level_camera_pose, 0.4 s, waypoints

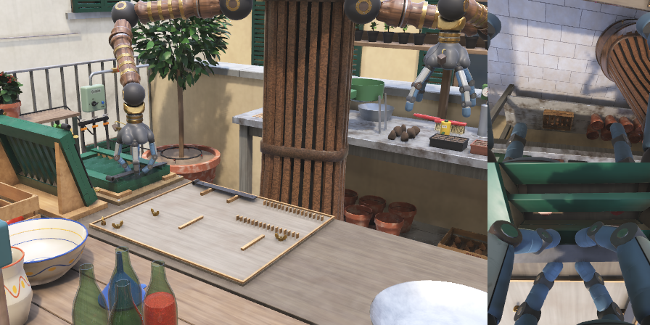R -392 646 1901, -1 100 -2, 99 1 15, 37, tips 0 -28 177, 27 -2 177, -2 28 177, -28 3 177. L 591 324 1583, 0 100 0, -95 0 -31, 195, tips 0 110 179, 110 0 179, 0 -110 179, -110 0 179. Base. Camera 728, 0 31 95, 100 -1 0
R402662725499600498599501515037t500500500i500500500m500500500r500500500 L648581646500600500405500469195t500500500i500500500m500500500r500500500 B500500500

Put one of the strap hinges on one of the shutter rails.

R402663725500600499599500516021t499511494i487512493m513486493r514488493 L648581646500600500405500470195
